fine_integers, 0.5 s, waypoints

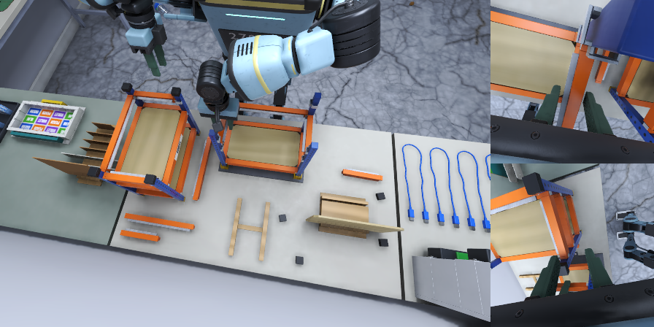R 331 -255 328, 21 -1 -98, -98 -2 -21, 39. L 416 -61 189, 1 0 -100, 2 -100 0, 36. Base. Camera 762 107 834, -33 -11 -94, -18 98 -5
33122,-25536,32823,-21399,20914,-2361,3918,41592,-6092,18912,-31409,-306,-101,3619,0,0,0

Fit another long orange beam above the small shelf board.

33125,-25540,32836,-21398,20913,-2361,3918,41584,-6091,21645,-31378,-309,-133,3891,-12,18,0
